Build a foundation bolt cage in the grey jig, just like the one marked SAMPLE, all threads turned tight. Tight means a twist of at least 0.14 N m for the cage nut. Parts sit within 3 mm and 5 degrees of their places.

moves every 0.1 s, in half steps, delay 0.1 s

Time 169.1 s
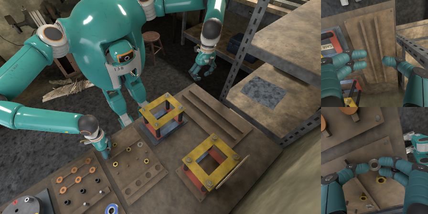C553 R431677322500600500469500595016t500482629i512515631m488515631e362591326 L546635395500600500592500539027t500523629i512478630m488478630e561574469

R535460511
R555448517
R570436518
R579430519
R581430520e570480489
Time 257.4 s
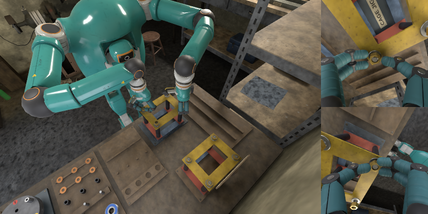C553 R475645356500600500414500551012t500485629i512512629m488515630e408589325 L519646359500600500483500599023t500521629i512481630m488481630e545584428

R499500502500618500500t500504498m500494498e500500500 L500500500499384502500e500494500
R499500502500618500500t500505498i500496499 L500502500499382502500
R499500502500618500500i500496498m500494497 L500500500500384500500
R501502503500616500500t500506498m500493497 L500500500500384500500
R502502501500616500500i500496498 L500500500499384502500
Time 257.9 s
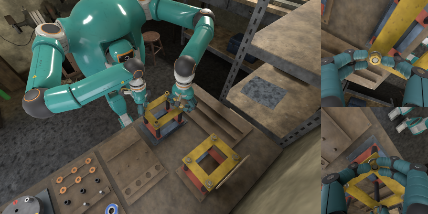C553 R475645356500600500507500600011t500485629i512512630m488514631e408590325 L519646359500600501405500531023t500520629i512481630m488481630e545583428

R502502501500618500500 L500500500499384502500
R501502503500618500500 L500500500500384500500
R501502503500618500500e502502501 L500500500500384500500
R502502501500616500500 L500500500499384502500
R502502501500616500500 L500500500499384502500
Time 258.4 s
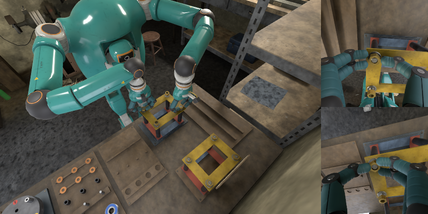C553 R475645357500600500592500539011t500485629i512511630m488514631e408592325 L519646359500600500429500429023t500520629i512481630m488481630e545584428

R502502501500618500500 L500502500500384500500
R503502499500618500500 L500500500500384500500
R503502499500618500500 L500500500499384502500
R503502499500618500500 L502500501499382502500
R503502499500616500500e500504500 L500500500501382503500
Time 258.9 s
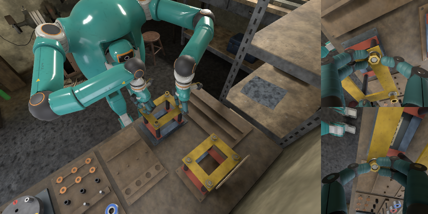C553 R476645357500600500576500435011t500485629i512511630m488514631e409595326 L519646359500600500531500405023t500520629i512481630m488481630e546584428

R503502499500616500500 L501500498502384501500
R501502498500618500500 L501500498500384500500
R501502498501618498500 L500500500500384500500
R501502498500616500500 L500500500499384502500
R501502498500608500500 L500500500499392502500e500494500
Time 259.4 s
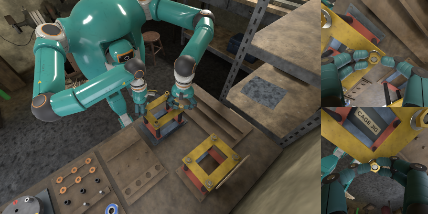C553 R476645356500600500476500403011t500485629i512511630m488514631e409597326 L519646359500600500599500485023t500520629i512481630m488481630e545584428

R501502498500568500500 L502500501500432500500
R501502498500524500500 L500500500500476500500
R501502498500504500500
hold
Rt500504499m500495498 Lt500496500i500504500m500504500
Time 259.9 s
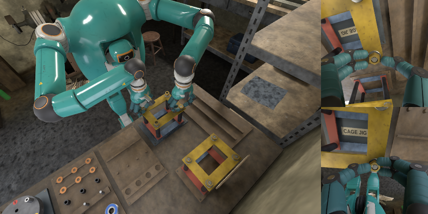C553 R476645356500600500430500428011t500485629i512511630m488514631e409599326 L519646359500600500593500536023t500520629i512481630m488481630e545584428

Rt500501499i500499499m500498499 Lt500495500i500505500m500505500
Rt500499500i500501500m500501500
R500502500t500498500i500502500m500502500 Lt500502500i500505500m500505500
Rt500497500i500504500m500504500 Lt500500499i500500499m500500499
Rt500495500i500505500m500504500 Lt500498498i500501499m500501499
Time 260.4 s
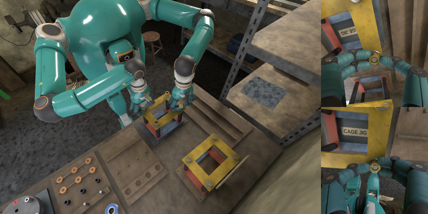C553 R476645356500600500430500428014t500483630i512513630m488516631e409599326 L519646359500600500593500536015t500518629i512486631m488486630e546584428

Ri500506501m500504500 Lt500498499i500500499m500499499
Rt500498500m500502500 Lt500497500i500502500m500501500
hold
Lt500498499m500502500
R500500500500492500500 L500500500500506500500t500497499i500503499
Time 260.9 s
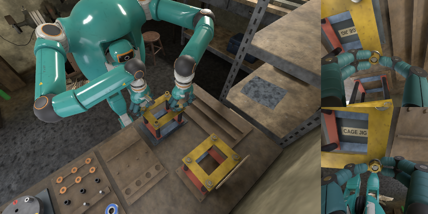C553 R476645356500600500431500428024t500479630i512519631m488520631e409599326 L519646359500600499593500536013t500516629i512486630m488486630e546584428

R500500500500452500500 L500500500500540500500t500497498m500503499
R502500501500408500500 L500500500500576500500t500496498i500504498
R501500503500386500500 L500500500500590500500
R499500502500382500500e500484496 L500500500501592498500t500496498m500503499
R499500502500384500500 L500500500501594498500i500504498
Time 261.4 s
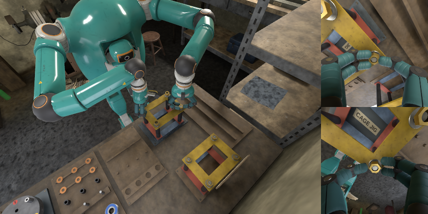C553 R476645357500600500493500400024t500479630i512519631m488520631e409598326 L519646359499600499598500481012t500516629i512486630m488487630e546584428

R499500502500384500500 L500500500501596498500
R499500502500382500500 L501500498500594500500
R500500500500382500500 L500500500500594500500
R500500500500384500500 L500500500500594500500
R498500499500384500500 L500500500498594499500
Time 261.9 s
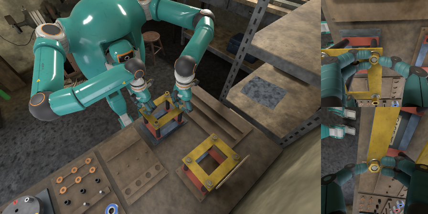C553 R476645357500600500586500449024t500479630i512519631m488520631e409595325 L519646359499600500547500412012t500516629i512486630m488487630e546584428

R498500499500382500500 L500500500498594499500
R498500499500382500500e498486499 L502500501501594498500
R498500499500384500500 L503500499501594498500
R498500499500384500500 L501500498500594500500
R500502500500382500500 L500502500500594500500t500495498i500504498m500504498
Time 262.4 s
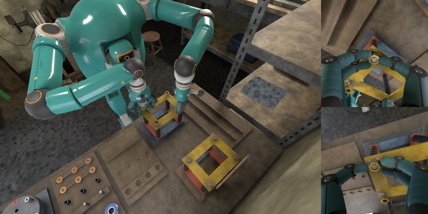C553 R475645357500600500585500553024t500479630i512519631m488520631e408592325 L519646359500600500461500408012t500516629i512487630m488487630e545584428

R500500500500382500500 L502502501500594500500i500505498m500505498
R501500498499382502500 L503502499500594500500i500504498m500504498
R501500498500382500500 L501500498500594500500i500505498
R501500498500384500500 L500500500498596499500t500494497m500505498
R499500497500384500500e498488499 L500500500498596499500
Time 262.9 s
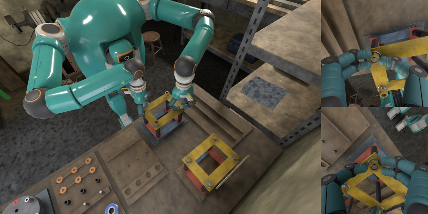C553 R475645356500600500490500599024t500479630i512519631m488520631e408591325 L519647359500600501404500473011t500516629i512487630m488487630e545584428

R501500498500382500500 L501502498500594500500i500504498
R501500498500382500500 L501502498501594498500t500495498m500504498
R503502499500384500500 L500502500501594498500
R503500499500392500500t500506500i500496500m500495500 L500500500500588500500t500496498
R503500499500432500500t500507500i500495500 L501500498500554500500t500499499i500501499m500501499
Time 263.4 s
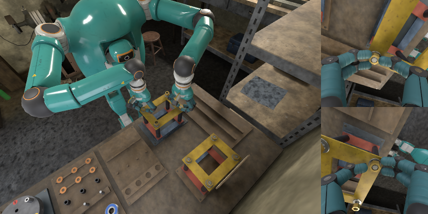C553 R476646356500600500407500536023t500479630i512519631m488520631e408589325 L519647359501600500418501557011t500516629i512487630m488487630e545584428

R500500500498476499500i500495500m500494500 L501500498500518500500t500501500i500499500m500499500
Rt500503500i500496500m500499500 Lt500502500i500497500m500497500
R500500500500500500500t500499499i500499500m500498499 Lt500503500i500496500m500496500
R501500498t500502497i500499498m500496497 Lt500504500i500495500m500495500
Ri500498498 Lm500497500
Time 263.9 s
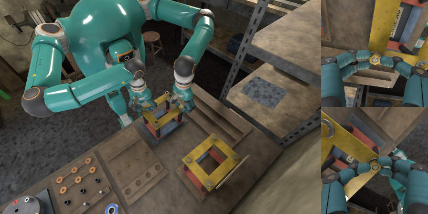C553 R476646356500600500401500517014t500484630i512514631m488516631e408589325 L519647359501600500428501569018t500519630i512484630m488484630e545584428

Rt500501499i500500499m500498498 Li500498500
Rt500502500i500499500m500496499 Lt500500499i500499500m500498500
Rt500503499 Lt500499500i500499500
R500498500500508500500t500502499 L500502500500494500500
R500500500500546500500t500502499m500496498 L500502500500458500500
R500500500500586500500t500503499i500499500m500495498 L500500500501420503500
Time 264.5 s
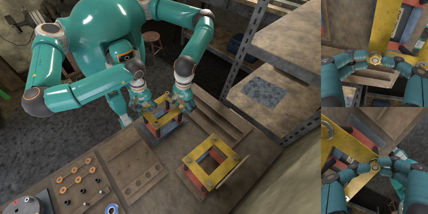C553 R476645356500600500403500524013t500484629i512513630m488516631e408589325 L519647359501600500424501565023t500520629i512481630m488481630e545584428

R497500501500606500500t500504498i500498499m500495497e498500499 L500500500499402502500
R497500501500610500500m500494497 L500500500500398500500
R499500502500610500500t500504498i500498499 L502500501500398500500
R499500502501610498500t500505497i500498499m500493496 L500500500500398500500
R499500502500610500500i500497499 L499500502499398502500
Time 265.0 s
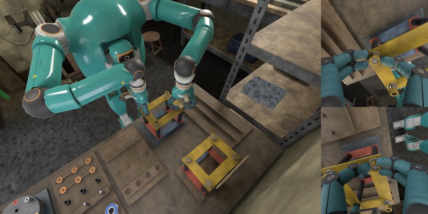C553 R475646356500600500467500594012t500485629i512512629m488515631e408590325 L519647359500600500402500478023t500520629i512481630m488481630e545584428

R501500503500610500500t500506497m500492496 L499500502499398502500
R501500503500610500500e502500501 L502500501500398500500e500494500
R501500503500610500500 L500500500502398501500
R502500501500610500500 L501500498499398502500
R502500501500610500500 L500502500499400502500
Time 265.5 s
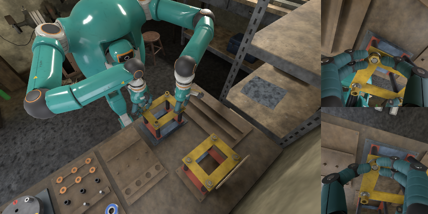C553 R475646357500600500564500577011t500485629i512511629m488515631e408591325 L519647359500600500462500407023t500520629i512481630m488481630e545584428

R502500501500610500500 L500500500500400500500
R502500501500610500500 L500500500500398500500
R502500501500610500500 L500500500500398500500
R503500499500612500500 L500500500499398502500
R503500499500612500500e502502501 L500500500499398502500
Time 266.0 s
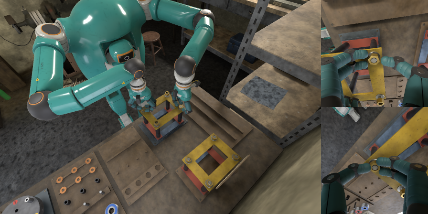C553 R475646357500600500599500483011t500485629i512511629m488515631e408594325 L519647359500600500554500416023t500520629i512481630m488481630e546584428

R503500499500610500500 L500500500502398501500
R503500499500610500500 L500500500502398501500
R503500499500610500500 L500500500499398502500
R501500498500610500500 L500500500499398502500
R501500498500602500500 L500500500500406500500
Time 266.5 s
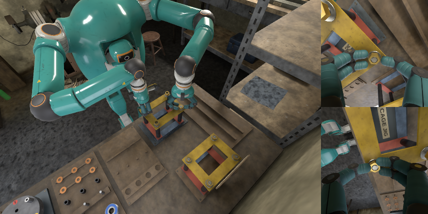C553 R476646357500600500535500406011t500485629i512511629m488515631e409596326 L519647359500600499600500497023t500520629i512481630m488481630e546585428

R501500498500564500500 L500500500500442500500
R500500500t500504498m500493496 L500500500500480500500
Rt500503499i500499500m500494497 L502500501500496500500
R500500500500500500500
L500500500
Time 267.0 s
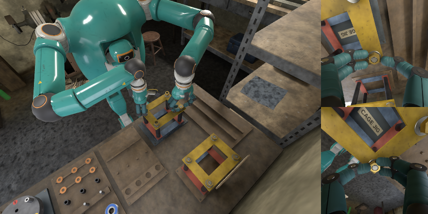C553 R476646356500600500497500400012t500485629i512511629m488515631e409597326 L519647359500600500595500532023t500520629i512481630m488481630e546585428

Rt500503499m500495497
Rt500501500m500498500
Rt500499500i500501500m500501500
Rt500498500i500502500m500502500
Rt500497500i500504500m500504500
Rt500496500i500505500m500505500
Rm500503500
Ri500504500
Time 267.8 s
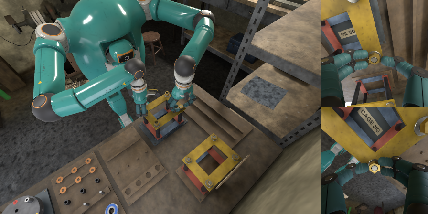C553 R476646356500600500497500400020t500480630i512515630m488520632e409597326 L519647359500600500595500532023t500520629i512481630m488481630e546585428

Ri500503501m500500499
hold
R500500500500492500500
R502500501500454500500i500501500
R499500502500412500500e501486498
R499500502500394500500
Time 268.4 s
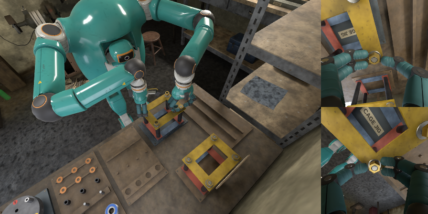C553 R476646356500600500512500401023t500479630i512519630m488520631e409597326 L519647359500600500595500532023t500520629i512481630m488481630e546585428

R499498502500390500500
R499500502500390500500
R498500499500390500500
R498500499500390500500
R498500499500390500500
